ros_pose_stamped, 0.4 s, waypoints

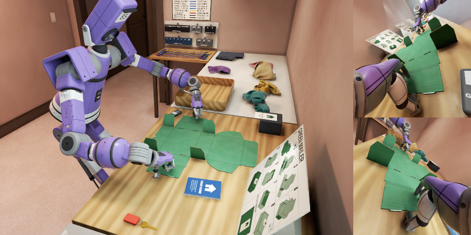R 514 -255 2, 7 15 -99, 41 90 17, 31, tips 16 15 107, 16 78 108, 6 44 74, -10 40 66. L 508 254 2, 7 -16 -98, -43 89 -18, 31, tips 16 -15 107, 16 -78 108, 6 -44 74, -10 -40 66. Base. Camera 843 -1032 701, -29 84 -46, 94 33 -1
right_pose: {position: {x: 0.5144, y: -0.2554, z: 0.0021}, orientation: {x: 0.211, y: 0.974, z: 0.083, w: 0.019}}
right_gripper: {position: 0.0307}
right_thumb: {thumb_x: 0.0157, thumb_y: 0.0152, thumb_z: 0.1073}
right_index: {index_x: 0.0159, index_y: 0.0782, index_z: 0.1075}
right_middle: {middle_x: 0.0061, middle_y: 0.0436, middle_z: 0.0742}
right_ring: {ring_x: -0.0099, ring_y: 0.0402, ring_z: 0.0662}
left_pose: {position: {x: 0.5083, y: 0.2542, z: 0.0022}, orientation: {x: -0.222, y: 0.971, z: -0.086, w: 0.019}}
left_gripper: {position: 0.0307}
left_thumb: {thumb_x: 0.0156, thumb_y: -0.0152, thumb_z: 0.1073}
left_index: {index_x: 0.0158, index_y: -0.0783, index_z: 0.1075}
left_middle: {middle_x: 0.0061, middle_y: -0.0435, middle_z: 0.0742}
left_ring: {ring_x: -0.0101, ring_y: -0.0402, ring_z: 0.0661}
base: {forward: 0.0000, left: 0.0000, turn_left: 0.000}

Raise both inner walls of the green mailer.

right_pose: {position: {x: 0.5148, y: -0.2480, z: 0.0012}, orientation: {x: 0.211, y: 0.974, z: 0.084, w: 0.019}}
right_gripper: {position: 0.0308}
right_thumb: {thumb_x: 0.0158, thumb_y: 0.0143, thumb_z: 0.1074}
right_index: {index_x: 0.0158, index_y: 0.0782, index_z: 0.1076}
right_middle: {middle_x: 0.0061, middle_y: 0.0438, middle_z: 0.0749}
right_ring: {ring_x: -0.0101, ring_y: 0.0402, ring_z: 0.0668}
left_pose: {position: {x: 0.5075, y: 0.2459, z: 0.0013}, orientation: {x: -0.222, y: 0.971, z: -0.087, w: 0.018}}
left_gripper: {position: 0.0309}
left_thumb: {thumb_x: 0.0159, thumb_y: -0.0151, thumb_z: 0.1074}
left_index: {index_x: 0.0158, index_y: -0.0781, index_z: 0.1068}
left_middle: {middle_x: 0.0061, middle_y: -0.0437, middle_z: 0.0749}
left_ring: {ring_x: -0.0101, ring_y: -0.0404, ring_z: 0.0668}
